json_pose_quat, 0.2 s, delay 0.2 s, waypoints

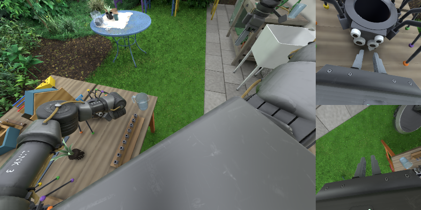R 395 -704 426, 12 7 -99, -54 84 0, 16. L 606 94 41, 60 39 -70, 55 -84 0, 28. Base. Camera 110 -36 717, 46 -28 -84, -51 -86 0
{"right": {"position": [0.395, -0.704, 0.426], "rotation": [0.067, -0.278, 0.958, 0.019], "gripper": 0.016}, "left": {"position": [0.606, 0.094, 0.041], "rotation": [0.110, -0.884, -0.263, -0.370], "gripper": 0.028}, "base": [0.000, 0.000, 0.000]}

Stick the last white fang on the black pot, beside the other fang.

{"right": {"position": [0.394, -0.704, 0.426]}, "left": {"position": [0.570, 0.131, 0.100], "rotation": [0.072, -0.907, -0.271, -0.313], "gripper": 0.029}, "base": [0.000, 0.000, -0.001]}
